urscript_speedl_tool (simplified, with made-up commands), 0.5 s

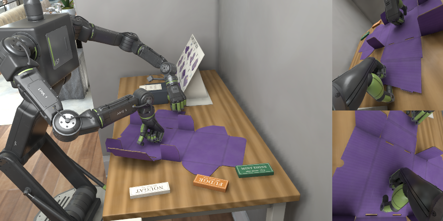R -124 703 1075, -28 88 -38, 55 47 69, 8, tips 16 18 107, 20 42 63, 6 39 68, -10 40 66, -21 39 60. L -1 702 1352, 1 100 -2, -30 2 95, 11, tips 14 -17 107, 21 -42 63, 6 -43 74, -10 -40 66, -22 -39 60. Base. Camera 701, -3 45 89, 100 6 0

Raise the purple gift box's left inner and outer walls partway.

right: speedl(in_tool([-0.001, 0.001, 0.000, 0.00, 0.00, 0.00]), a=5)
right: rq_move(230)
right: set_thumb([0.000, 0.000, 0.000])
right: set_index([0.000, 0.000, 0.000])
right: set_middle([0.000, 0.000, 0.000])
right: set_ring([0.000, 0.000, 0.000])
right: set_little([0.000, 0.000, 0.000])
left: speedl(in_tool([0.018, -0.027, -0.078, 0.28, 0.18, 0.00]), a=5)
left: rq_move(230)
left: set_thumb([0.000, 0.000, 0.000])
left: set_index([0.000, 0.000, 0.000])
left: set_middle([0.000, 0.000, 0.000])
left: set_ring([0.000, 0.000, 0.000])
left: set_little([0.000, 0.000, 0.000])
set_base([0.000, 0.000, 0.000])
